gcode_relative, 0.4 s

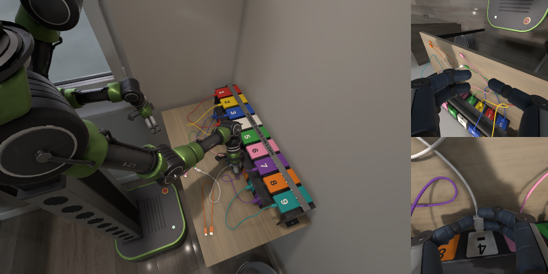R 531 -73 21, 3 5 -100, 2 100 5, 9, tips 0 -17 129, 12 5 131, -12 13 130. L 230 156 150, 24 -52 -82, 0 84 -54, 25, tips 0 22 129, 12 -21 131, -12 -21 131. Base. Camera 254 -455 910, 20 54 -82, 94 -33 1

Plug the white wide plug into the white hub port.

T1 G91 G1 X9.6 Y-0.5 Z0.8 A-0.9 B-1.2 C0.5 S0.0
T2 G91 G1 X0.0 Y0.0 Z0.0 A0.0 B0.0 C0.0 S25.3
